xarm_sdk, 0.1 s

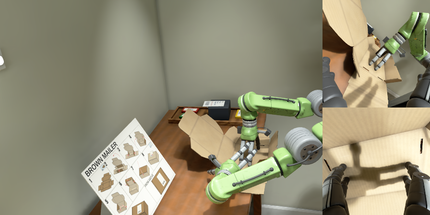R 550 -7 789, 1 0 -100, 15 99 1, 126, tips 18 -77 145, 18 74 146, -18 74 146, -18 -76 146. L 599 174 866, 0 -99 -15, -77 -9 64, 126, tips 19 101 127, 18 -102 129, -18 -101 129, -18 103 129. Base. Camera 373 1416 1638, 34 -86 -38, -94 -32 -12
right.set_servo_cartesian([550.1, -6.5, 788.9, 179.7, 0.3, 171.6])
right.set_gripper_position(850)
right.move_thumb(17.8, -76.8, 145.4)
right.move_index(18.4, 74.0, 146.3)
right.move_middle(-18.4, 74.2, 146.4)
right.move_ring(-18.4, -76.2, 145.6)
left.set_servo_cartesian([598.8, 174.5, 866.1, 103.1, -49.3, -10.2])
left.set_gripper_position(850)
left.move_thumb(18.6, 100.5, 127.3)
left.move_index(18.4, -102.1, 128.7)
left.move_middle(-18.4, -101.3, 129.3)
left.move_ring(-18.4, 102.8, 128.6)
base.move(0.0, 0.0, 0.0)

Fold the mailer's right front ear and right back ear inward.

right.set_servo_cartesian([548.7, -5.2, 779.3, 180.1, -0.1, 169.9])
right.set_gripper_position(809)
right.move_thumb(18.8, -71.9, 147.3)
right.move_index(18.4, 74.9, 146.0)
right.move_middle(-18.4, 74.1, 146.5)
right.move_ring(-18.4, -73.1, 146.7)
left.set_servo_cartesian([599.6, 174.8, 865.6, 103.0, -49.2, -10.2])
left.move_thumb(18.7, 101.4, 126.5)
left.move_index(18.4, -102.0, 128.8)
left.move_middle(-18.4, -102.7, 128.9)
left.move_ring(-18.4, 101.9, 128.6)
base.move(0.2, 0.0, 0.0)
